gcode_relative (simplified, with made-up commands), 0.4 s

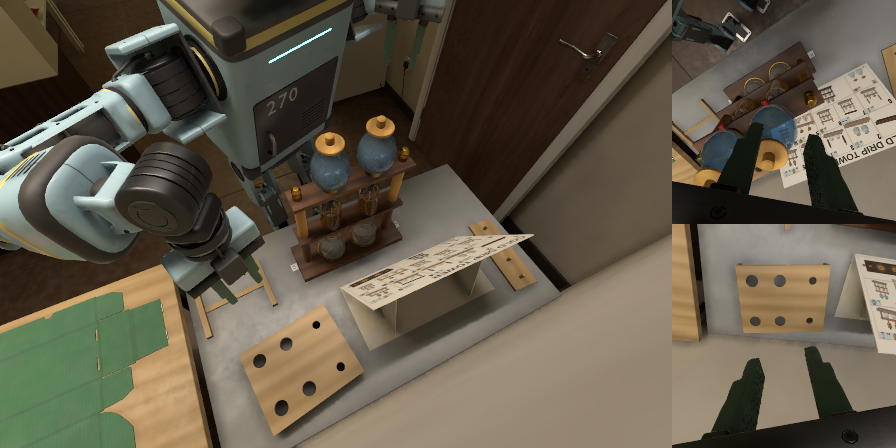R 398 -389 1155, 17 0 -99, 1 100 0, 36. L 310 79 1274, 5 -10 -99, 90 43 0, 36. Base. Camera 612 -408 1604, -36 37 -86, 72 69 0

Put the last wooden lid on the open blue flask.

T2 G91 G1 X-11.7 Y27.9 Z4.9 A-1.5 B-1.1 C-13.7 S36.7
